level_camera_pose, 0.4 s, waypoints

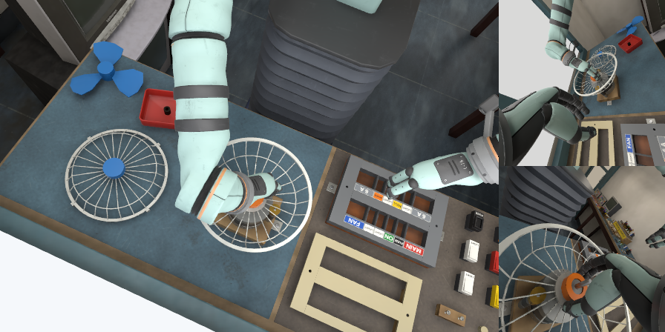R 76 622 185, -1 100 0, 93 1 36, 44, tips 13 9 105, 20 67 106, 6 64 106. L 310 505 173, 0 100 0, 96 0 26, 22, tips 12 -22 105, 20 -57 106, 5 -57 105. Base. Camera 756, 10 93 37, 99 -11 0
R519656296499600500593501536044t500500500i500500500m500500500 L578626293500600500596500526022t500500500i500500500m500500500 B500500500

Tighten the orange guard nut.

R518656296500600500598500518020t503535490i499483496m499483493 L577626293500600499597500525022
